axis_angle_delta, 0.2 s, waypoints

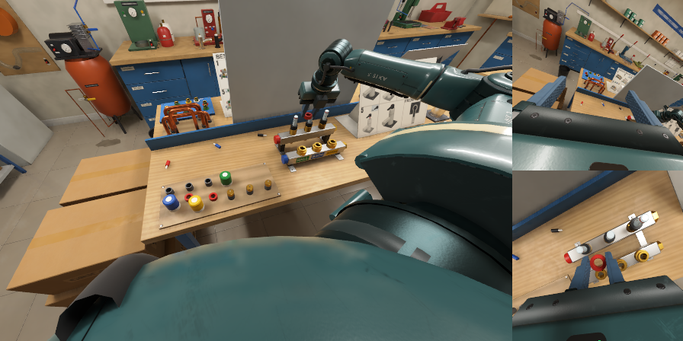R 441 -521 185, 31 -18 -93, -52 -86 0, 28. L 406 194 509, 88 -42 -23, -36 -90 25, 110. Base. Head -35 50. Camera 92 -45 519, 53 -37 -76, -58 -82 0

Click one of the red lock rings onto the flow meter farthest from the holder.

right position: -0.1 -4.8 1.8; rotation: -0.03 -0.05 -1.00 4.0; gripper: 0.0
left position: 0.0 0.0 0.0
base: 0.0 0.0 0.0
head: 0.2 -0.1
